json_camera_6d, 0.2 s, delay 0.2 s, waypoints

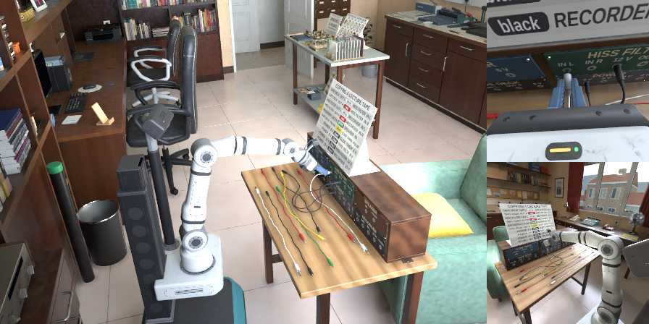R 366 44 1969, 76 47 44, 23 44 -87, 11. Camera 1862, -7 -88 -47
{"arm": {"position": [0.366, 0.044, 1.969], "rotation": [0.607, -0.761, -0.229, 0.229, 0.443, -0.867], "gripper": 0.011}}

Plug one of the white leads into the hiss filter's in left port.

{"arm": {"position": [0.383, 0.041, 1.972], "rotation": [0.592, -0.770, -0.236, 0.231, 0.444, -0.866], "gripper": 0.000}}
